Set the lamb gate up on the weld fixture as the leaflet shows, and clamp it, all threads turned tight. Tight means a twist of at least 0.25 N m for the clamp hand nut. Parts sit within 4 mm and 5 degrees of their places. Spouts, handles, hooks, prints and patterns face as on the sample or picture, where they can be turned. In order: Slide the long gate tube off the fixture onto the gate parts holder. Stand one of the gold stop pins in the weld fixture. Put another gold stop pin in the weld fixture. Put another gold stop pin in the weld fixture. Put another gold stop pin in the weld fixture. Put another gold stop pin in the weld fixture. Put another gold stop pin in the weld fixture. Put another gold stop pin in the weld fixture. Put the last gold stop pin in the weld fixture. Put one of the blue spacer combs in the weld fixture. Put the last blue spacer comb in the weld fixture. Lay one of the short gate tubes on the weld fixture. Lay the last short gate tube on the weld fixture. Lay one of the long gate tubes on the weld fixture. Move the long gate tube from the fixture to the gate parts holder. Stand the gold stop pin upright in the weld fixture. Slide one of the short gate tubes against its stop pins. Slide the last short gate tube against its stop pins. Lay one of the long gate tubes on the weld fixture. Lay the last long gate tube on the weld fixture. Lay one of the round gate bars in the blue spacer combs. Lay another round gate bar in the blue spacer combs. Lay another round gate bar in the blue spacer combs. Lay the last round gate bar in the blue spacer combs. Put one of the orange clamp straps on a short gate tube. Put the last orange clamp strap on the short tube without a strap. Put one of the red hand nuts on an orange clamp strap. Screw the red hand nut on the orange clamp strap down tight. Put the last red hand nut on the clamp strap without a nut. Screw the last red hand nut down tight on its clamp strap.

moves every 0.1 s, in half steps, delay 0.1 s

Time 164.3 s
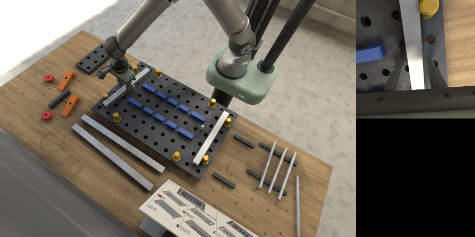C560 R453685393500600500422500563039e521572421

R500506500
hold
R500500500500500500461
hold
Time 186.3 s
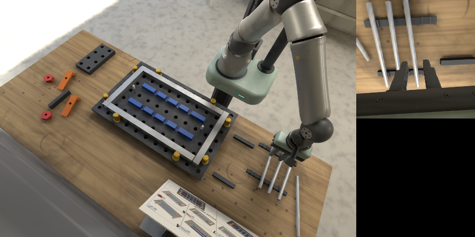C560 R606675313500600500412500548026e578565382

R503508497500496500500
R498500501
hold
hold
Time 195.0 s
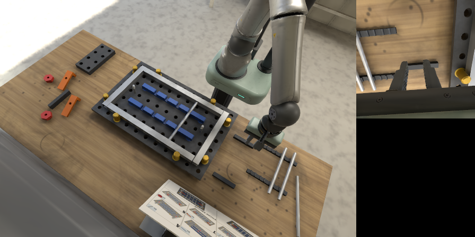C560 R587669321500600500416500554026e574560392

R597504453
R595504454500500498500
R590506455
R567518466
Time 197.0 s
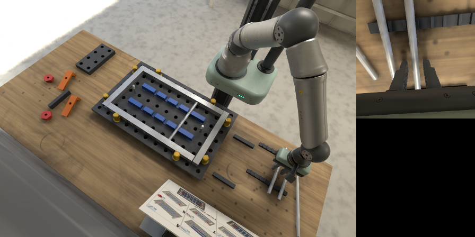C560 R616695307500600500416500554026e584577368

hold
R500500500500500500474
hold
hold
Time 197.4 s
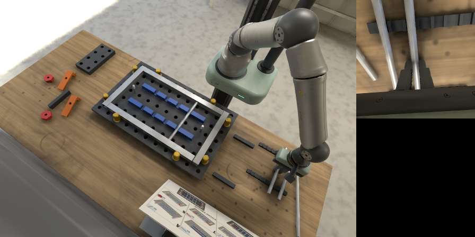C560 R616695307500600500416500554011e584577368

hold
R500484500
R500458500
R498428501
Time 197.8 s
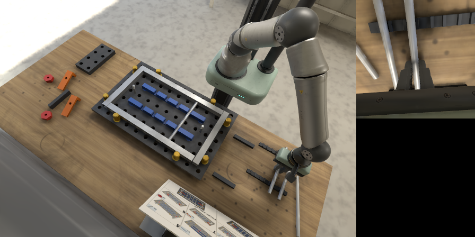C560 R616691307500600500416500554011e584575370

R493410504
R475410513
R449428525
R430452537500500500500
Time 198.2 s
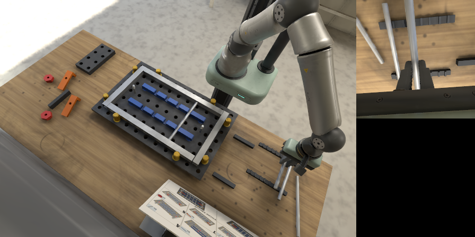C560 R610673310500600500416500554011e580566381

R416474544
R409490547
R407498548e466476548
R409498549
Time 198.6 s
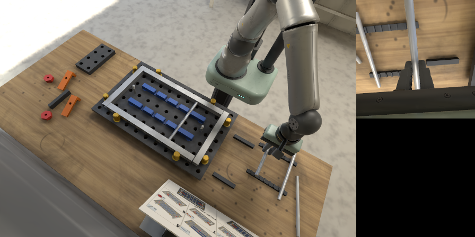C560 R590669320501600500416501554011e573559393

R407498548
R409500547
R407500548
R407498548
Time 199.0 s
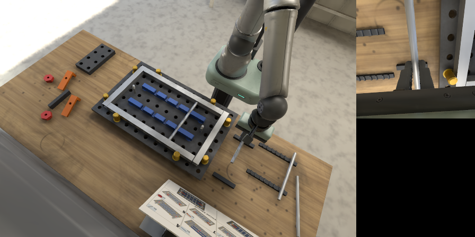C560 R570669331501600500416501554011e569556403

R409498547
R409500547
R407500548
R407498548
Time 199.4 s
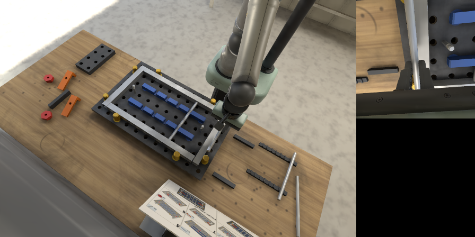C560 R549669341501600500416501554011e566554410

R409498549
R409498547
R407498548
R407500548
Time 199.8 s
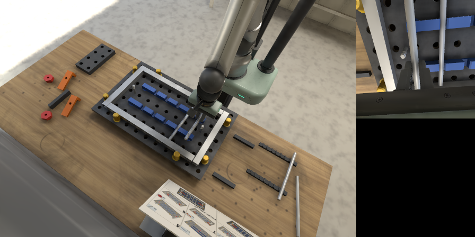C560 R529669352501600500416501554011e562553414

R409500547
R416506544
R425516538
R449530525
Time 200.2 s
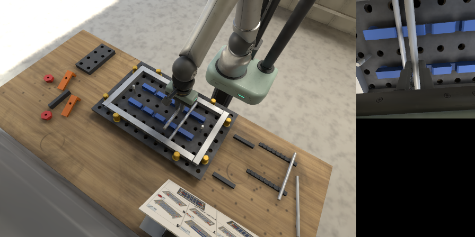C560 R510671362501600500416501554011e555555415

R476544513
R493540504
R500518500
R502502500
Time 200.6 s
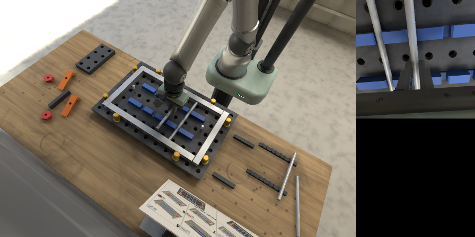C560 R507679364501600500416501554011e550557412

hold
hold
R502506500504500499500
R502514500509500496500
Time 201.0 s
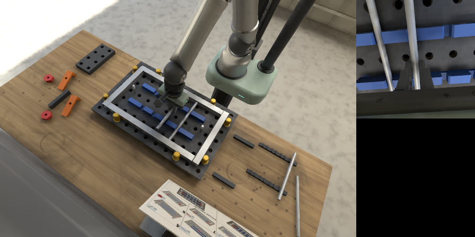C560 R507679364501600501416500554011e550558412

R502516499510500494500
R500512500508500494500e476512488
R499508498e481510494
R497508495
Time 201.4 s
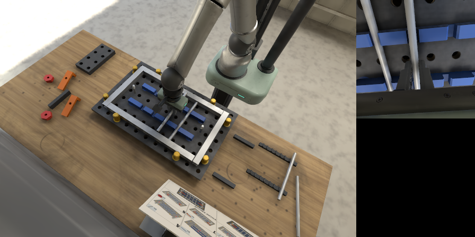C560 R507682363505600507416500554011e546560409

R499510498495500505500
R498514500490500508500
R500512500490500506500
R502510500493500503500
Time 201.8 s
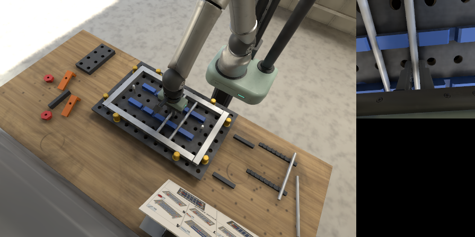C560 R507685363501600501416500554011e546560409

hold
hold
hold
R500502500500500500511
hold
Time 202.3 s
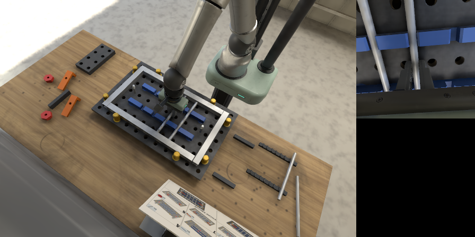C560 R507686363501600500416500554011e546560410

hold
hold
R500484500
R500454500
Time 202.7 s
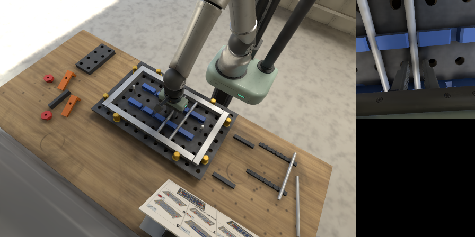C560 R507686363501600500416501554022e546559410

R502428499
R507418496
R526432485502500500504
R554458471
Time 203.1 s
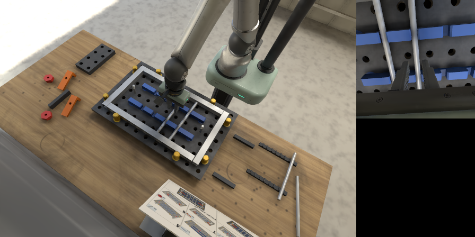C560 R508670362500600500416500554025e556555416

R577482458500500500500
R591496453
R598502449
R596504448
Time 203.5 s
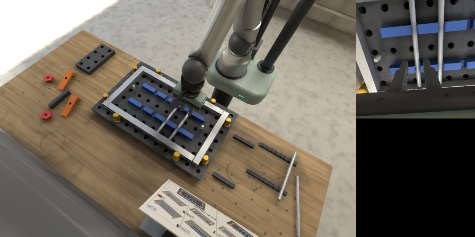C560 R526666353500600500416500554026e563553415

R596504448
R598504449
R598504449
R598504449
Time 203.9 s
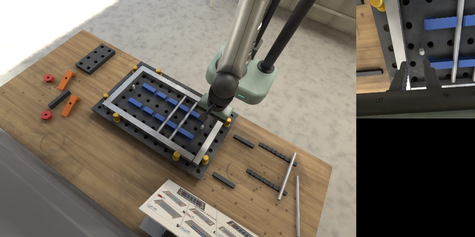C560 R548667342500600500416500554026e566554410

R598504449
R596504448
R596502448
R596502448
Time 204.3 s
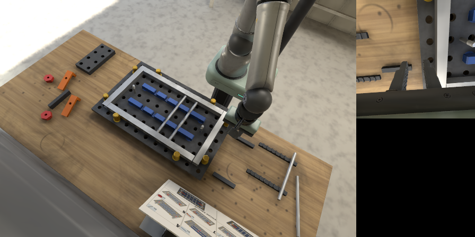C560 R569668330500600501416500554026e569556402

R598504449
R596504448
R598504449e518524449
R598504449e520528447
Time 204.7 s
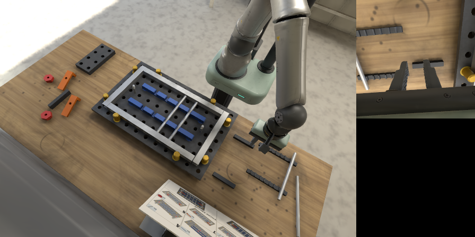C560 R591669319500600501416499554026e574561390

R596504448
R596502448
R593504452
R588508455
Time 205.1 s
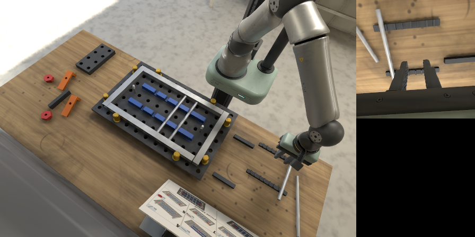C560 R612669307500600501416500554026e581568378

R567518466498500500500
R535534481
R510534492
R503518497
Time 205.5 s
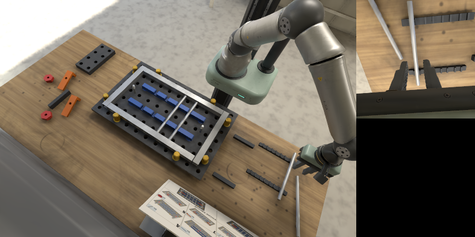C560 R624675301500600500416500554026e586574371

hold
hold
hold
R500520502
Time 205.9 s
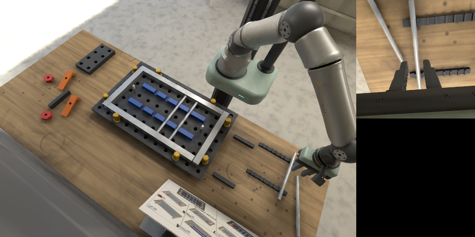C560 R625676301500600500416500554026e587574371

R500542502
R500552502
R500552502
R498546500
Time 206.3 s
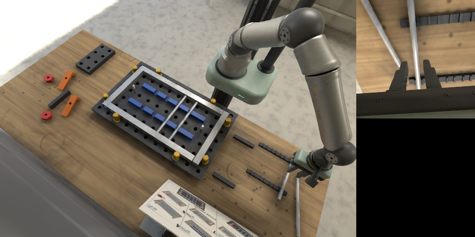C560 R625686301500600500416500554026e587578367

R498540500
R500532500
R502528500
R500518500
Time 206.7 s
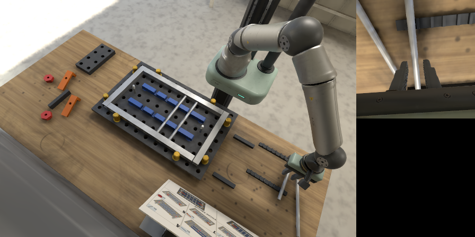C560 R625694301500600500416500554026e588581364

hold
R500500500
R500500500500500500474
hold
hold
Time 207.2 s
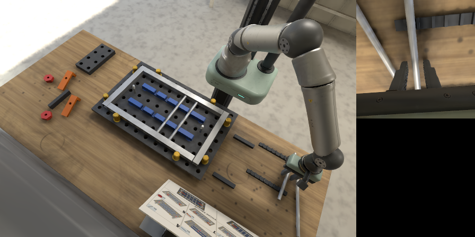C560 R624695301500600500416500554011e588582364

hold
R500494500
R500470500
R500442500e485476521
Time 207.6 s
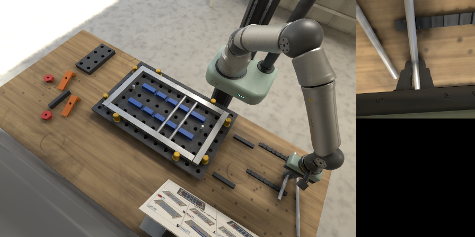C560 R624693301500600500416500554011e588581365

R495416503
R484408509
R464420522
R439440533
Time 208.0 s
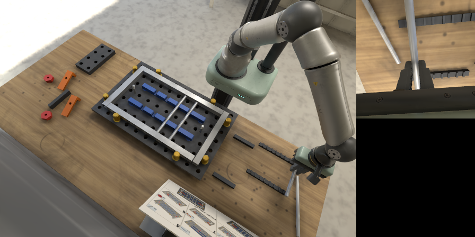C560 R620674304500600500416500554011e584572374

R421464541
R411482547
R408494551
R406498550
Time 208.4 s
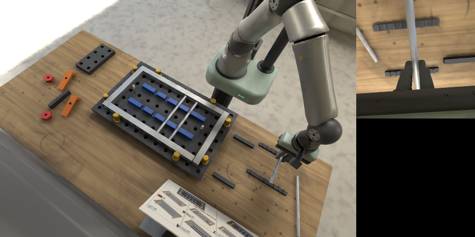C560 R601669314500600500416500554011e576563386

R406498550
R406498550
R408500551
R409500549
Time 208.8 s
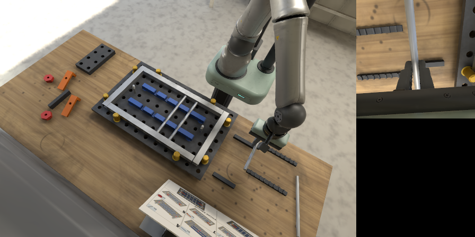C560 R581669325500600500416500554011e571558398

R406498550
R406498550
R408500551
R406500550
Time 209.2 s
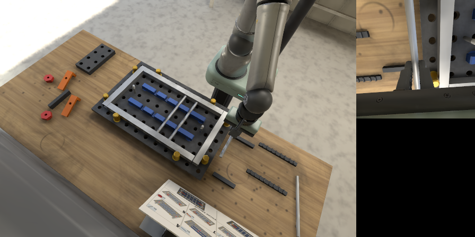C560 R560669336500600500416500554011e568555407

R406498550
R409498549
R409500549
R406498550
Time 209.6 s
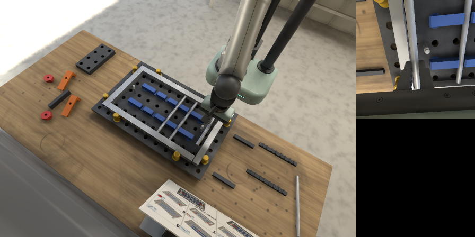C560 R540670347500600500416500554011e565553413

R406498550
R408500551
R409500549e468504513
R407498548
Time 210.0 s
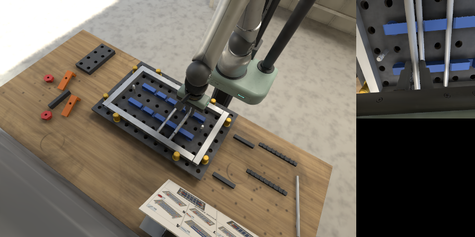C560 R519670358500600500416500554011e559554416

R406498550
R411502549
R420510543
R434522536
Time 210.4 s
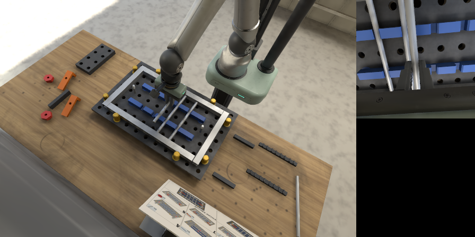C560 R499670369501600500416501554011e551556417

R461538520
R486546507
R500530502
R500508500
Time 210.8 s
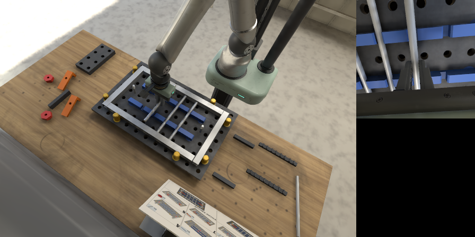C560 R494679372500600500416500554011e545559415

hold
hold
R504506501505500497500
R506514501507500496500
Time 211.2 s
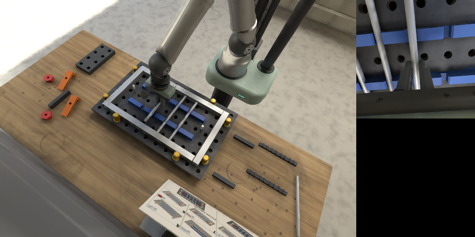C560 R494679372501600501416500554011e544559415

R502516499510500494500
R500510500510500494500
R499508498
R499506496500500500500
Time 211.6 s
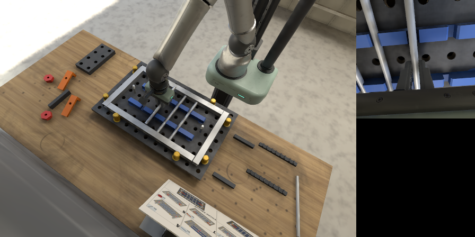C560 R494682371505600507416500554011e541561412

R499510498493500504500
R498516500488500507500
R500514500490500506500
R502510500495500503500
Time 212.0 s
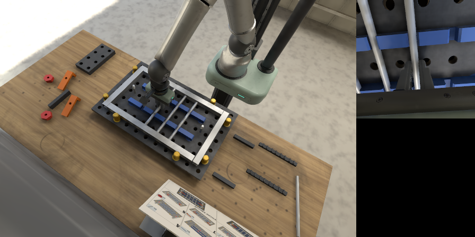C560 R494685371501600501416500554011e541561413

hold
hold
hold
R500502500500500500511
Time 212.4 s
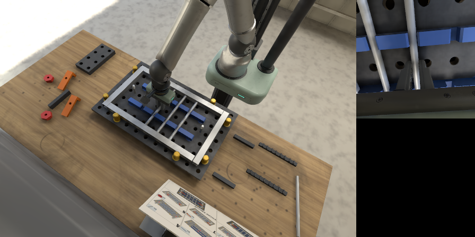C560 R494686371500600500416500554011e541561413

hold
hold
hold
R500484500
R500454500
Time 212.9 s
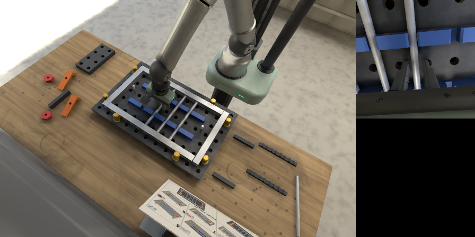C560 R494686371500600500416500554022e541561413

R502430499
R505418495
R520430484500498500504
R549456466500496500500
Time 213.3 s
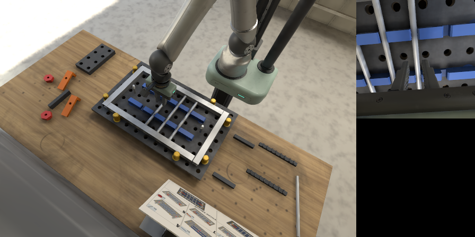C560 R495670370500600500416500554022e551556418

R571482451500494500500
R581496441500494500500
R586502438500494498500
R587504436500494498500
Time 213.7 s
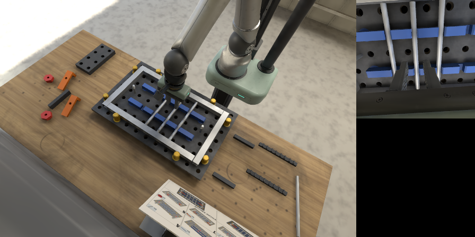C560 R511666359500600500414500550026e557554416

R589504436500494500500
R589504436500496500500
R589504436500496500500
R587502436500494500500
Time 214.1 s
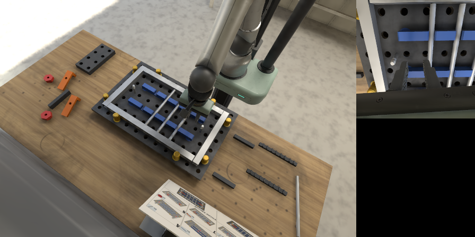C560 R531667345500600500412500547026e561555410

R589502436500494500500
R589504436499494498500
R587504436499494498500e501514461
R587502436500494500500e504516458
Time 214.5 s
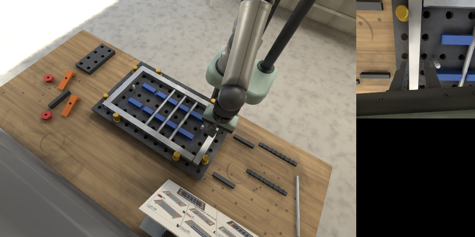C560 R550668331500600500410500543026e562557402

R589502436500494500500e509518453
R589502436
R586504438498496500500
R586504438498494500500
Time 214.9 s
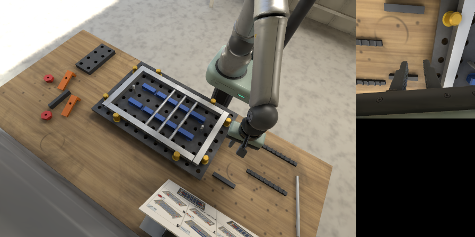C560 R570668316500600501408500540026e565562391

R589504436500494500500
R589504436500494500500
R589504436500494500500
R586502438498494500500
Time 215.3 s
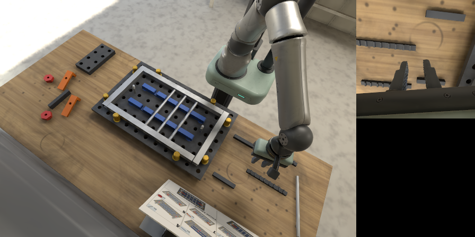C560 R590669302500600501406499535026e572569378

R587504436498494500500
R587502436500494500500
R587504436500494500500
R588504438
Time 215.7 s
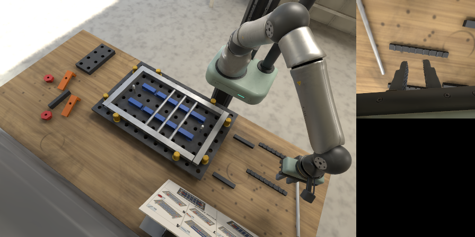C560 R609670288499600501405499531026e581580365

R583506441499496498500
R576512446498494500500
R555524459
R532538479500498500500
